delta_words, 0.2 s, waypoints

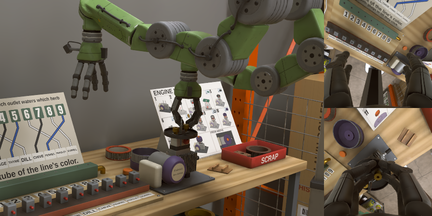R 105 441 1824, -1 100 0, 100 1 8, 4, tips 18 -11 145, 18 9 144, -18 15 147, -18 -16 147. L -202 305 1616, 0 100 0, 30 0 95, 126, tips 18 74 147, 18 -74 147, -18 -74 147, -18 74 147. Base. Camera 635, 1 21 98, 100 -5 0

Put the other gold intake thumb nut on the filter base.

R right 3 down 1 near 1 cw 12 close 3t500503499i500496498m500488495r500511496 L right 0 B500500500
